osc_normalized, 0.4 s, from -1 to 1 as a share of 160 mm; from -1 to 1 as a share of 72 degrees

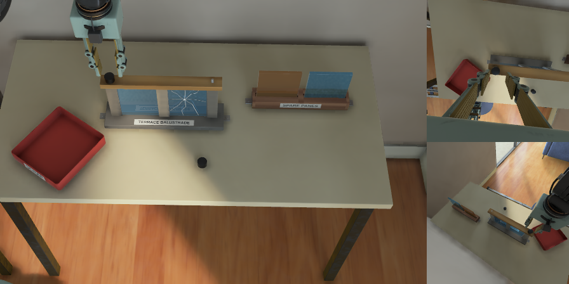R 755 -225 265, -1 -1 -100, -2 -100 1, 50. Camera -313 -532 1614, 52 0 -85, 2 -100 1

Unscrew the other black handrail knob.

[0.032, 0.046, -0.004, 0.000, 0.000, -0.037, 0.44]
